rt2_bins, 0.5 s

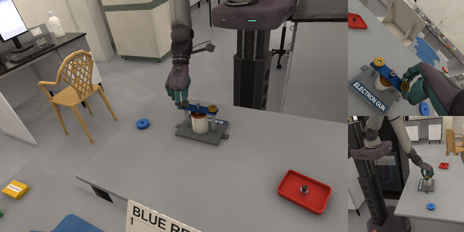R 506 -7 125, -1 1 -100, 95 32 0, 20, tips 7 27 123, 24 60 124, 5 63 126, -10 40 61, -21 39 55. Base. Camera 1027 426 578, -58 -56 -60, -60 79 -15

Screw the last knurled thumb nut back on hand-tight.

0 128 127 129 127 128 104 242 132 129 128 128 128 128 128 127 127 128 129 125 127 129 125 128 128 128
